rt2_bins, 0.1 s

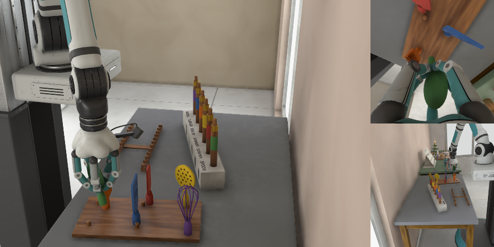R 311 -332 110, 0 0 -100, -33 -95 0, 9, tips 0 -11 145, 12 -5 146, 8 11 146, -7 11 146, -12 -5 146. Base. Camera 723 -1165 669, -22 89 -41, 97 24 0

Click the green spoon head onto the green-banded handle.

0 136 138 141 128 128 117 255 128 128 128 128 128 128 128 128 128 128 128 128 128 128 128 128 128 128
